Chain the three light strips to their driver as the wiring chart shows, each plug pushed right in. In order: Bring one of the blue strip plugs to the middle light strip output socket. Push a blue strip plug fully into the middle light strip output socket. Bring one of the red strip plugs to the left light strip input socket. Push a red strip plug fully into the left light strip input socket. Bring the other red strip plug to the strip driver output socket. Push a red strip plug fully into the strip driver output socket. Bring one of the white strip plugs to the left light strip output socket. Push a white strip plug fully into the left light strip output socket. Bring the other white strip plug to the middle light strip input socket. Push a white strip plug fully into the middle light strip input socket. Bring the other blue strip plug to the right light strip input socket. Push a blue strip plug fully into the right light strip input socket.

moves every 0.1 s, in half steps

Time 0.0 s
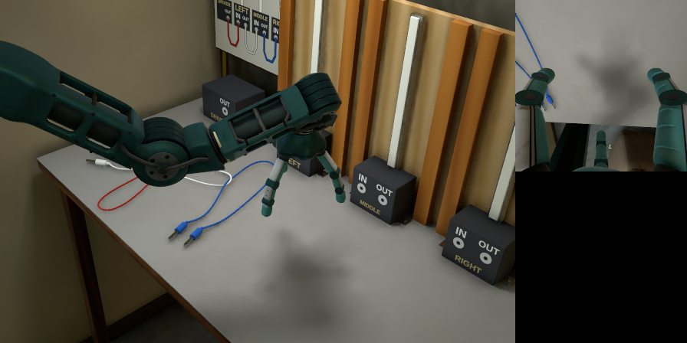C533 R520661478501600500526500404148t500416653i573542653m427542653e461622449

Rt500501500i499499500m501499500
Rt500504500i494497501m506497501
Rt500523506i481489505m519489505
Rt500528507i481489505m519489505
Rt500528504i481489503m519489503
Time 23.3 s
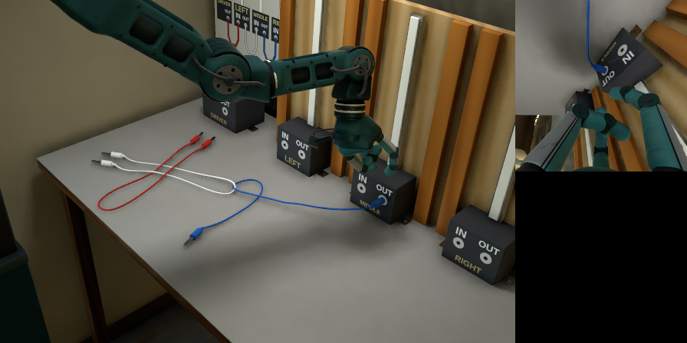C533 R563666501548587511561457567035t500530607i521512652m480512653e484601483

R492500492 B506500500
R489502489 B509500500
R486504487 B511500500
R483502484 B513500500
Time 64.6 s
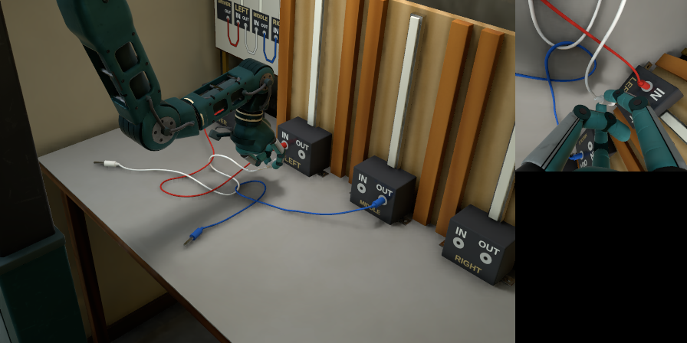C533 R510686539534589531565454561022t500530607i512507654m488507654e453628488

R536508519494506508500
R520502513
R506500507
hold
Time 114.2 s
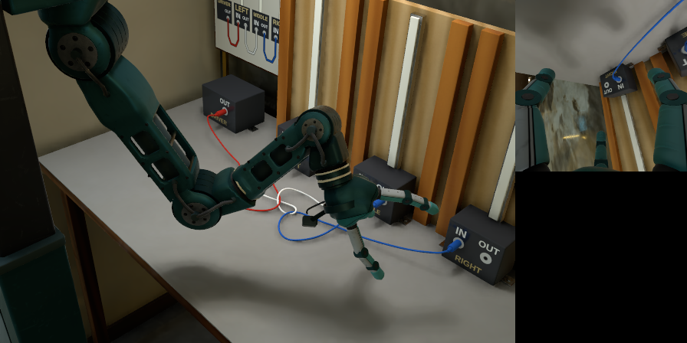C533 R561666453572569507539451578148t500416653i573542652m427542652e474659467

hold
hold
hold
hold
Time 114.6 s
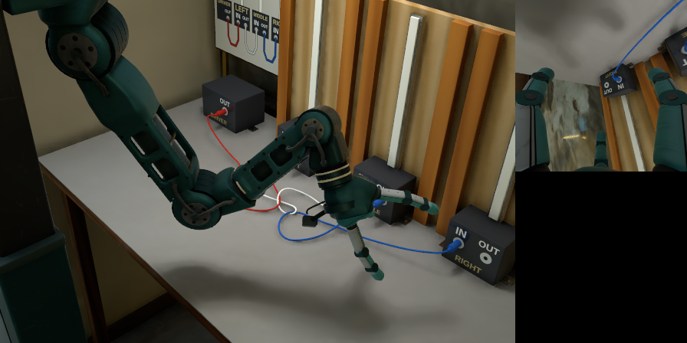C533 R561666453572569507539451578148t500415653i573542653m427542652e474659467

hold
hold
hold
hold
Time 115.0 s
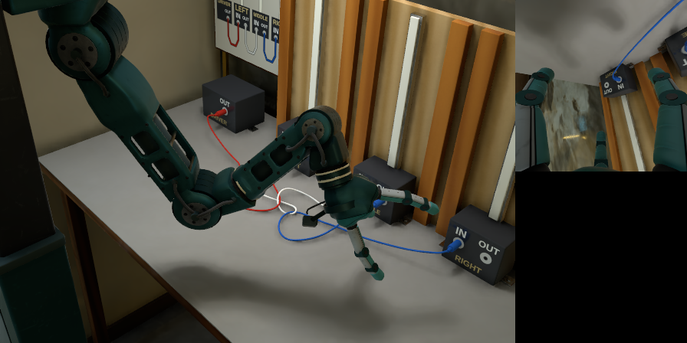C533 R561666453572569507539451578148t500415653i573542653m427542652e474658467

done
